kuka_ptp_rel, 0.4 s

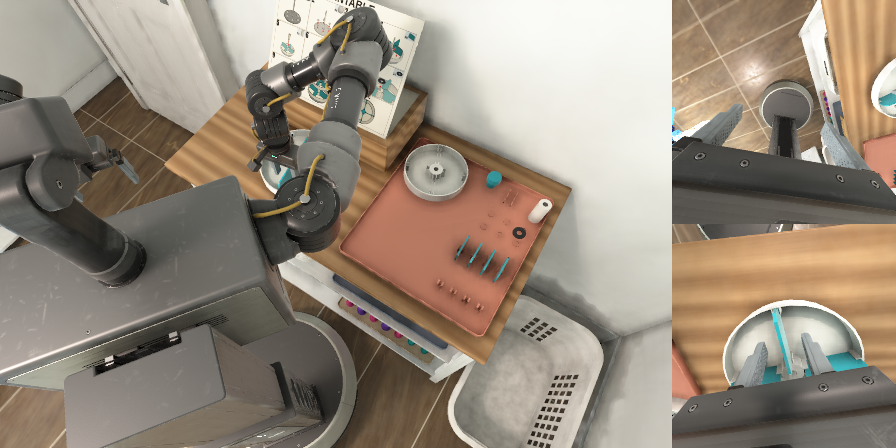R joints 97 39 -118 124 -68 -9 -141, 414 -268 84, 0 0 -100, 73 69 0, 48. L joints 122 18 -94 131 -74 27 -155, 371 110 312, 0 0 -100, 0 -100 0, 110. Torso joints 754. Base. Camera -242 -226 1003, 44 -11 -89, -35 -93 -6

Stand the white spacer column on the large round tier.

R: PTP_REL {A1 4.68, A2 1.06, A3 0.12, A4 2.95, A5 -1.15, A6 3.56, A7 3.80}
L: PTP_REL {A1 0.00, A2 -0.03, A3 0.01, A4 0.04, A5 0.01, A6 -0.02, A7 0.07}
